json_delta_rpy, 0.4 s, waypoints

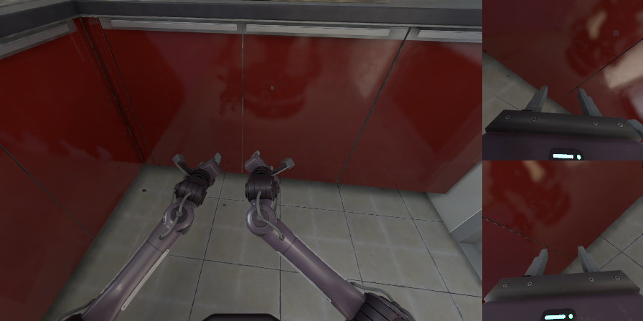R 665 -75 361, 91 -12 -40, -37 -66 -65, 60. L 689 111 340, 94 -11 -33, 9 -84 54, 60. Base. Head 0 44. Camera 136 0 873, 72 0 -69, 0 -100 0

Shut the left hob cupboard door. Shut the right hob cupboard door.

{"done": true}
